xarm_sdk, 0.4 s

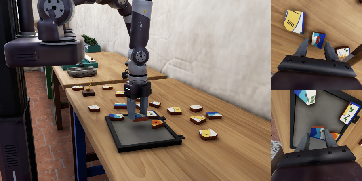R 326 -222 68, 1 1 -100, 87 49 1, 51. L 476 315 33, 0 0 -100, -38 93 0, 56. Base. Camera 84 -1089 431, 25 92 -29, 97 -26 1
right.set_servo_cartesian([325.8, -221.9, 67.5, 179.4, -0.3, 119.1])
right.set_gripper_position(461)
left.set_servo_cartesian([476.0, 315.2, 32.7, -179.9, 0.1, -158.0])
left.set_gripper_position(506)
base.move(0.0, 0.0, 0.0)

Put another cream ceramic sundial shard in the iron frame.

right.set_servo_cartesian([273.4, -314.7, 68.1, 179.9, 0.1, 119.0])
right.set_gripper_position(341)
left.set_servo_cartesian([476.0, 315.5, 31.3, -179.9, 0.0, -158.0])
base.move(0.1, -0.1, 0.0)
